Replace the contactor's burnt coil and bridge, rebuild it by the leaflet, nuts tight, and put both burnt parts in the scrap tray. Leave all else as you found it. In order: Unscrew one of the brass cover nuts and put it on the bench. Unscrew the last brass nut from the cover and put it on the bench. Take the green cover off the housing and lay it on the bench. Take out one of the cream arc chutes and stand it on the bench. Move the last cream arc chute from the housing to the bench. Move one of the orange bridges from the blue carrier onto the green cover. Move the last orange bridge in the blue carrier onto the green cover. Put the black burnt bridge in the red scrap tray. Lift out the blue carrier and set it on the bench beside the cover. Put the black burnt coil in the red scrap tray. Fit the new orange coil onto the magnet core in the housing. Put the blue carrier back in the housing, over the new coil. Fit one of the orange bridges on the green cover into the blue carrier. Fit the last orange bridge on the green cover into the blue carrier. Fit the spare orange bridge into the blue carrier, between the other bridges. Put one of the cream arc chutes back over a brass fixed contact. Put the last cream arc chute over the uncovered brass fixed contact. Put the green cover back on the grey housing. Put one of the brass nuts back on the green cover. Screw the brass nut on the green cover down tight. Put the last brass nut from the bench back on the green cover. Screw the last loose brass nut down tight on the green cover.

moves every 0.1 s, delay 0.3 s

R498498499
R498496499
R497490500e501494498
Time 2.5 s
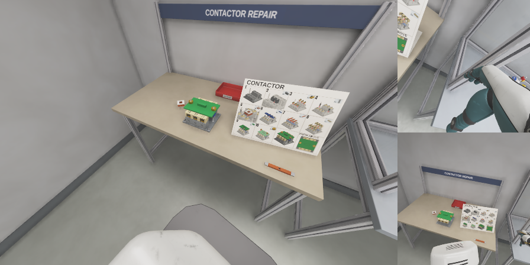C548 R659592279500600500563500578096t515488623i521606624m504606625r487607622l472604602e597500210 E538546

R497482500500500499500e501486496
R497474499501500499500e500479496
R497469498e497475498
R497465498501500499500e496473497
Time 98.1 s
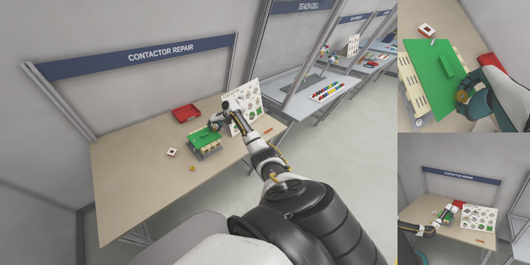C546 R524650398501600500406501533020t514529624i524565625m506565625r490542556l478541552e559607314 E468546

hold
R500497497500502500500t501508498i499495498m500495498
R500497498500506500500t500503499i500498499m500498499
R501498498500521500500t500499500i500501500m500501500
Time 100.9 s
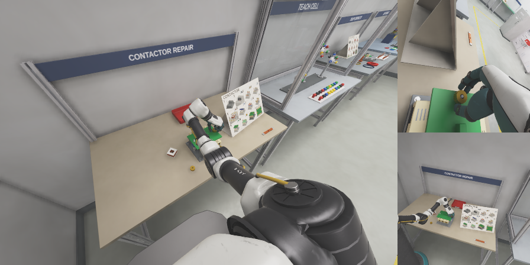C546 R524649398500600500599500516027t515526625i524568626m507568625r490540566l478539559e517610315 E468546

R501498498500453500500t501513497i499493498m499494498
R501498498500444500500r500500497
R501498498500442500500r500500497l501501498
R500498498500443500500l501501498
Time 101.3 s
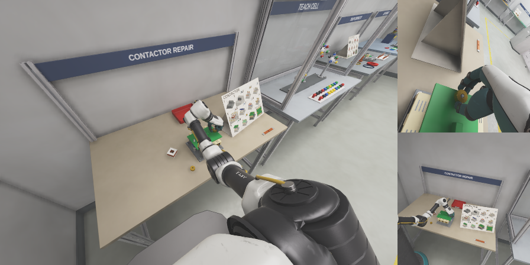C546 R524649398500600500592500540021t515529624i524566625m506566625r490540565l479539558e521615310 E468546

R500498498501443500500i499493498r500500497l500500498
R500498499501442501500t499511497l500500498
R500498498500443501500t498511497m501495498r500501497l500500498
R500498498500446501500
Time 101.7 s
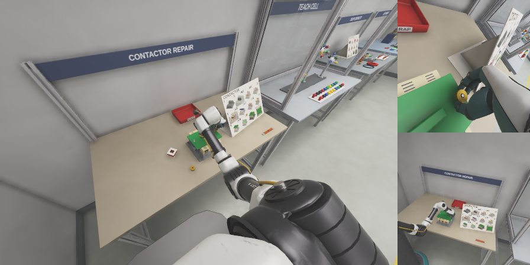C546 R524649398500600499538500593020t516530624i524566625m505565625r490540561l479540555e539623301 E468546

R500498499500449501500r500501498l500501498
R500498499499450501500
R500498499499451501500
R500498499499452501500m500493498r500501499l500501499
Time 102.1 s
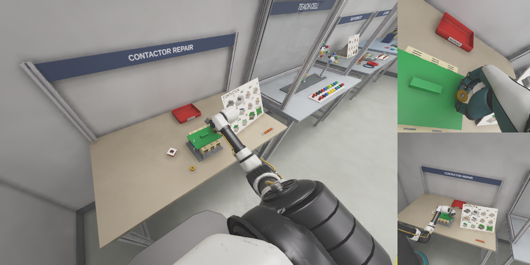C546 R524649398501600500462500592020t515531624i524566625m506566625r490541558l479540553e559618301 E468546

R500498499500453501500
R500498499500454501500
R499497498500468501500t501511497r499502499
hold
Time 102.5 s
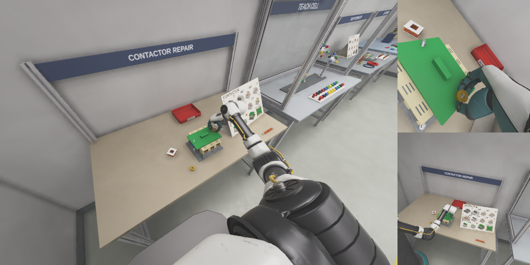C546 R524649398501600500412501548020t514530624i524566625m506566625r490541557l478541551e562609311 E468546

hold
hold
R500497498500501499500t500507498i499497499m500497498
R500497498500505499500t500501500i500499500m500499500
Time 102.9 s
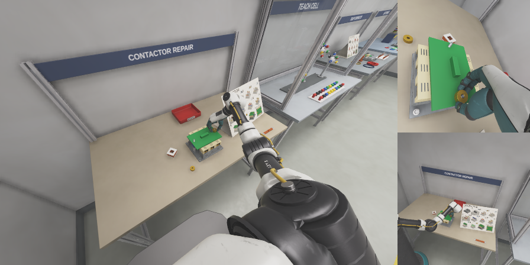C546 R524649398500600500400500505020t514530624i524565625m506565625r490543556l478542550e553602320 E468546

R500498498500520499500t500498500i500502500m500502500
R501498498500537500500t500496500i500504500m500504500
R500498497500546500500
R500497497501548501500
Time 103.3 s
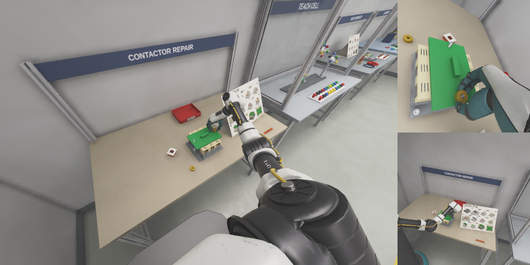C546 R524649398500600500400500507021t514529624i524565625m506566625r490543555l478542550e553603320 E468546

R498498498501548500500
R498499499501550500500i500498500
R497499499500551500500m500499500
R498499499500554500500
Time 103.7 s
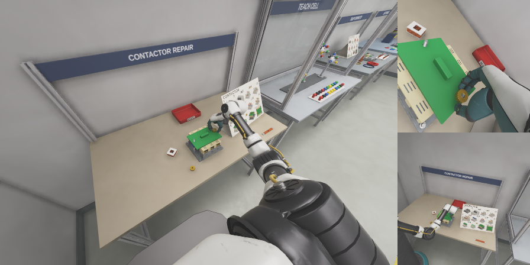C546 R524649398501600499420501559029t514525624i524569625m507570625r490543555l478542550e563611309 E468546

R499499499500558500500
R499499499500560499500
R498499499500560499500
R498499499499560499500
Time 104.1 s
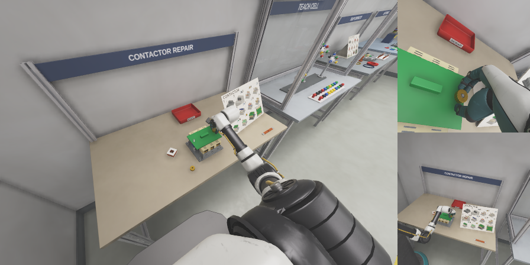C546 R524649398500600500477500597029t514525624i524568625m507569625r490543555l478542550e556620301 E468546

R498499500499561499500
R499498500499560499500
R498498499499559499500t501499500r500499502l500499501
R499498498499544499500i500501500r500499503l501498505
